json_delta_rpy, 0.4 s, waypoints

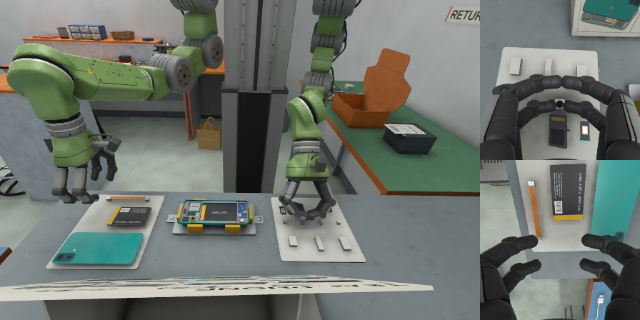R 473 -390 83, 0 0 -100, 100 0 0, 52, tips 18 -34 133, 18 34 133, -18 34 133, -18 -34 133. L 510 96 38, 61 2 -79, 3 -100 0, 0, tips 18 8 130, 18 -5 130, -18 -12 131, -18 12 131. Base. Camera 861 -71 440, -82 2 -57, 0 100 3

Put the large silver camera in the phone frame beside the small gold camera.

{"right": {"position": {"x": -0.3, "y": -0.2, "z": 0.1}, "grip": 0.42, "thumb": {"thumb_x": 0.0, "thumb_y": -0.3, "thumb_z": 0.8}, "index": {"index_x": 0.0, "index_y": -0.3, "index_z": 0.1}, "middle": {"middle_x": 0.0, "middle_y": -0.3, "middle_z": 0.1}, "ring": {"ring_x": 0.0, "ring_y": 0.3, "ring_z": 0.1}}, "left": {"position": {"x": 0.5, "y": 0.3, "z": 8.4}, "rotation": {"roll": 0.0, "pitch": 0.0, "yaw": -0.6}, "thumb": {"thumb_x": 0.0, "thumb_y": -1.9, "thumb_z": -0.9}, "index": {"index_x": 0.0, "index_y": 3.5, "index_z": -1.8}, "middle": {"middle_x": 0.0, "middle_y": 4.8, "middle_z": -2.1}, "ring": {"ring_x": 0.0, "ring_y": -4.0, "ring_z": -2.0}}, "base": {"forward": -0.2, "left": -0.2, "turn_left": 0.0}}
